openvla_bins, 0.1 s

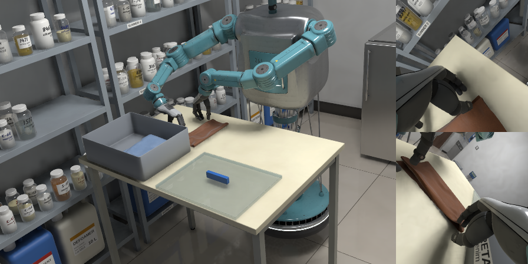R -95 1 2121, 16 97 20, 74 1 -67, 27, tips 15 26 125, 21 68 125, 4 68 125. L 33 -72 2237, 24 94 26, 72 0 -69, 27, tips 15 -26 125, 21 -68 126, 4 -68 126. Base. Camera 953, -12 -89 -44

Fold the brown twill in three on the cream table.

128 126 127 128 129 129 71 128 128 128 128 128 128 128 128 128 128 126 126 128 128 128 71 128 128 128 128 128 128 128 129 128 128 128 128
